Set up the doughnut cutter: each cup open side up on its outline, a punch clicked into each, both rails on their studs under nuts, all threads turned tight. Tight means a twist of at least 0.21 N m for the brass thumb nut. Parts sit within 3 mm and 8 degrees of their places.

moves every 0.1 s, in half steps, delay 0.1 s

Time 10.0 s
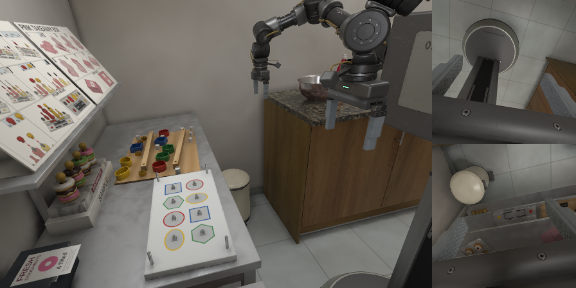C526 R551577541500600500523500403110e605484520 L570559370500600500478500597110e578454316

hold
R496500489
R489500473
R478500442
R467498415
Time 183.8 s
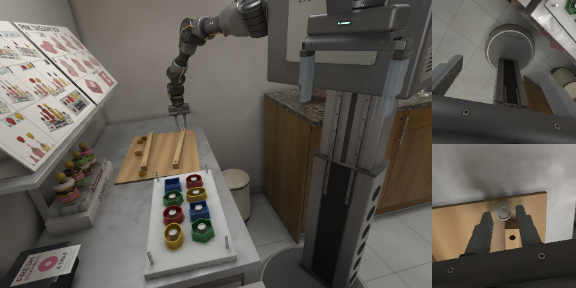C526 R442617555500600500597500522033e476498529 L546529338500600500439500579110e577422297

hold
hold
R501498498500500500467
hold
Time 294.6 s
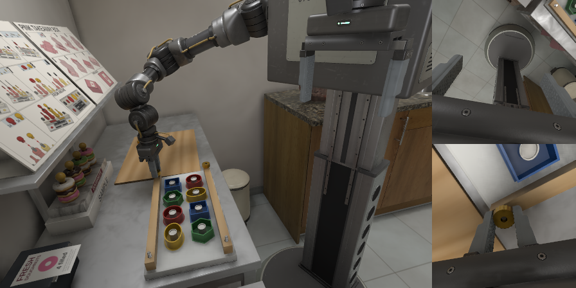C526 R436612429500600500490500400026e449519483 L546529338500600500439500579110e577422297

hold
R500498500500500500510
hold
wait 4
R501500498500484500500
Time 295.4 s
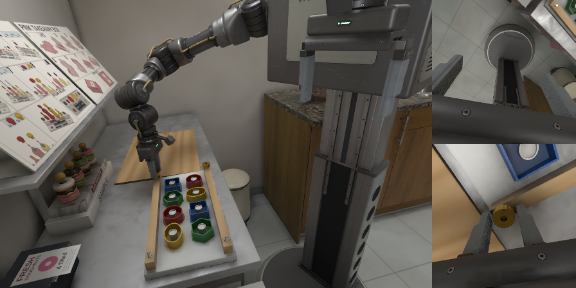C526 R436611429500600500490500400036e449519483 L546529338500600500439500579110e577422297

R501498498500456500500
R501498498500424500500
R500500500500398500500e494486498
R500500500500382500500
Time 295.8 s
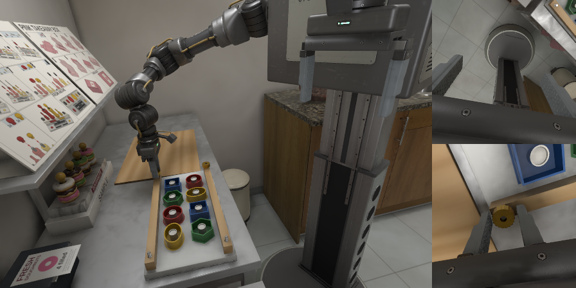C526 R436611429500600500515500401036e449518483 L546529338500600500439500579110e577422297

R499500502500374500500
R500498500500376500500
R502500501500374500500
R500498500500374500500e494484492
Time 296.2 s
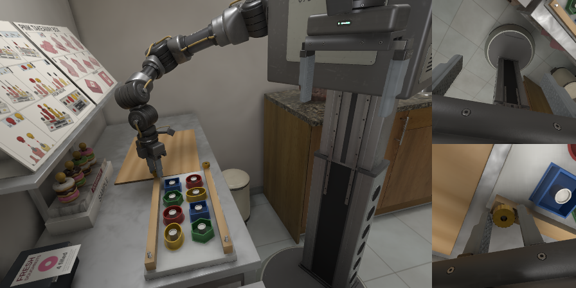C526 R436611429500600500581500442036e448516483 L546529338500600500439500579110e577422297

R500500500500374500500
R500500500500376500500
R503500500500376500500
R501498498500374500500
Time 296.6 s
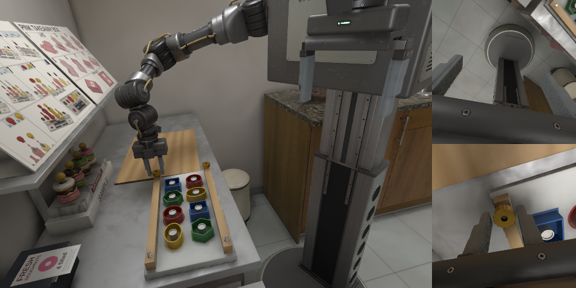C526 R436611429500600500598500520036e447513482 L546529338500600500439500579110e577422297

R500498500499374502500e494484492
R500500500499372502500
R500500500500374500500
R500500500502374501500
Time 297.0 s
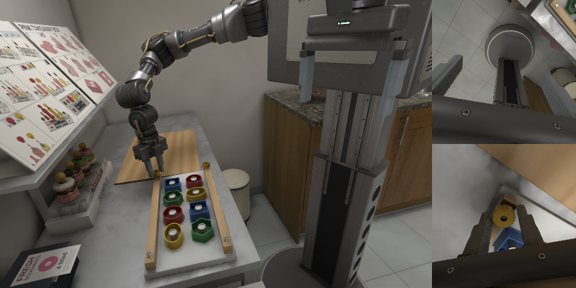C526 R436611429500600500551500586036e446511481 L546529338500600500439500579110e577422297

R498498499500376500500
R500500500500374500500e495484493
R500500500500374500500
R500500500500374500500
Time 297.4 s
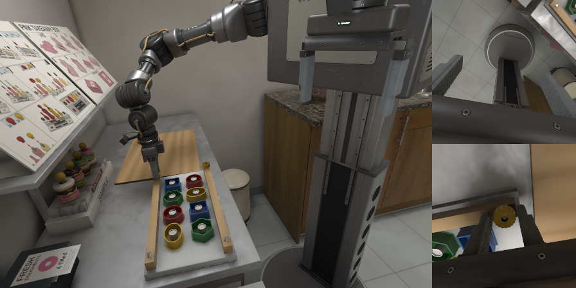C526 R436611429500600500471500596036e445509479 L546529338500600500439500579110e577422297

R502500501500374500500
R500500500500374500500e495482496
R502500501500374500500
R501498498500374500500
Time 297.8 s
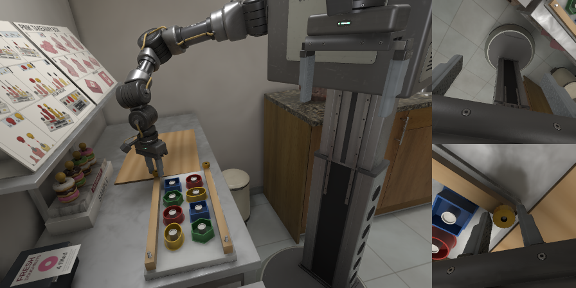C526 R436611429500600500410500543036e444506478 L546529338500600500439500579110e577422297

R501498498500374500500
R500500500500384500500e495484488
R500500500500400500500
R500500500500430500500
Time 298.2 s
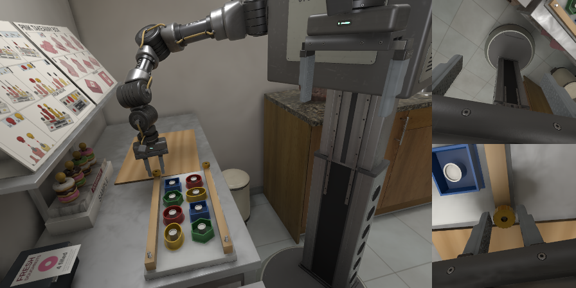C526 R436611429500600500407500464036e443503476 L546529338500600500439500579110e577422297

R500498500500464500500
hold
R500500500
R500500500500500500464
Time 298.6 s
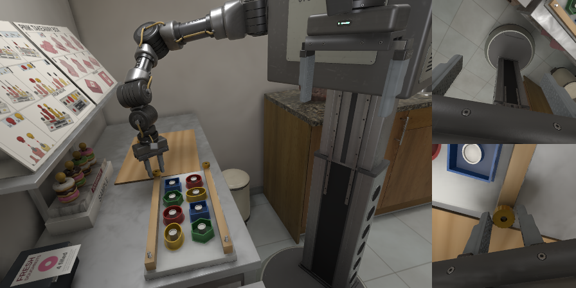C526 R436611429500600500423500436036e443502475 L546529338500600500439500579110e577422297

hold
hold
hold
hold
hold
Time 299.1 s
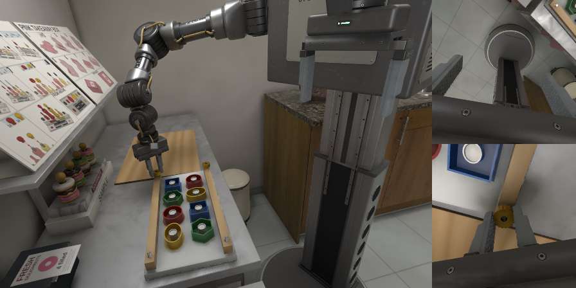C526 R436611429500600500423500436026e443502475 L546529338500600500439500579110e577422297

R500500500500514500500
R500500500500538500500
R500500500500568500500
R500500500500596500500
R500500500500614500500
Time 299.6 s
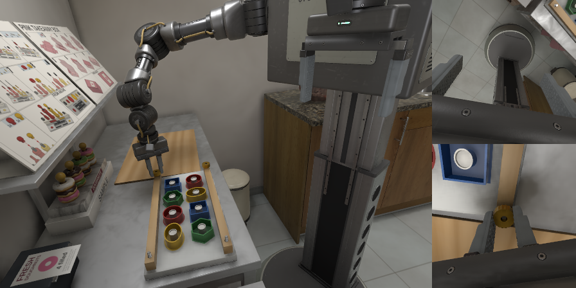C526 R436611429500600500411500455026e443503476 L546529338500600500439500579110e577422297

R500500500500620500500
R500500500500622500500e504510508
R500500500500620500500
R500500500500620500500
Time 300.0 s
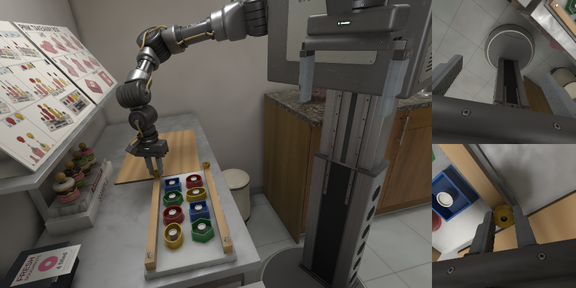C526 R436611429500600500404500529026e444506478 L546529338500600500439500579110e577422297

R500500500500622500500
R500500500500622500500
R500500500500622500500e503510505
R501500498500620500500
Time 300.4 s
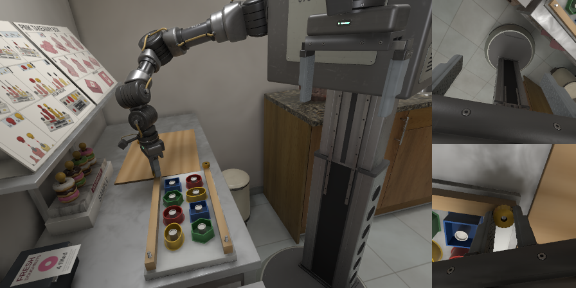C526 R436611429500600500455500589026e445508479 L546529338500600500439500579110e577422297

R501500498500622500500
R501500498500622500500
R501500498500622500500
R500500500500622500500e503508503
